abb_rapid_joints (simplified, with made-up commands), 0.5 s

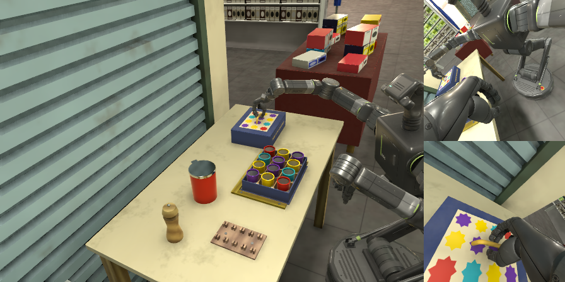R joints 120 61 -100 77 66 -81 59, 594 -503 123, 0 0 -100, 71 -70 0, 19, tips 15 30 124, 24 64 125, 6 64 125, -10 40 66, -21 40 59. L joints 119 62 -83 89 139 -108 -74, 402 296 192, 0 0 -100, 47 88 0, 10, tips 14 -35 124, 24 -59 125, 6 -59 125, -10 -40 66, -22 -39 60. Torso joints 195. Base. Camera 814 1123 970, 4 -85 -52, -100 1 -8
T_ROB_R: MoveAbsJ [119.8,61.2,-100.0,76.9,66.3,-81.5,59.4], v10, fine, tool0;
T_ROB_R: g_MoveTo 18.6;
T_ROB_R: Set_thumb [15.3,30.4,124.3];
T_ROB_R: Set_index [23.7,63.8,125.3];
T_ROB_R: Set_middle [6.3,64.2,125.2];
T_ROB_R: Set_ring [-9.8,40.2,65.6];
T_ROB_R: Set_little [-21.1,39.5,59.3];
T_ROB_L: MoveAbsJ [118.5,61.6,-83.5,88.7,139.1,-107.9,-73.6], v10, fine, tool0;
T_ROB_L: g_MoveTo 9.5;
T_ROB_L: Set_thumb [14.4,-34.7,124.4];
T_ROB_L: Set_index [23.9,-59.5,125.5];
T_ROB_L: Set_middle [6.0,-59.1,124.9];
T_ROB_L: Set_ring [-10.0,-39.9,65.8];
T_ROB_L: Set_little [-21.5,-39.0,59.6];
Set_torso [194.9];
Set_base [0.0,0.0,0.0];

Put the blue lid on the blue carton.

T_ROB_R: MoveAbsJ [118.9,61.6,-100.0,77.5,65.9,-80.7,60.1], v20, fine, tool0;
T_ROB_R: g_MoveTo 16.2;
T_ROB_R: Set_thumb [15.2,31.8,124.2];
T_ROB_R: Set_index [23.7,61.3,125.1];
T_ROB_R: Set_middle [6.3,60.9,125.3];
T_ROB_R: Set_ring [-9.8,40.2,66.6];
T_ROB_R: Set_little [-20.9,39.6,59.6];
T_ROB_L: g_MoveTo 9.8;
T_ROB_L: Set_thumb [14.5,-34.5,124.4];
T_ROB_L: Set_index [23.9,-59.6,125.4];
T_ROB_L: Set_ring [-10.0,-39.9,65.9];
T_ROB_L: Set_little [-21.4,-39.0,59.6];
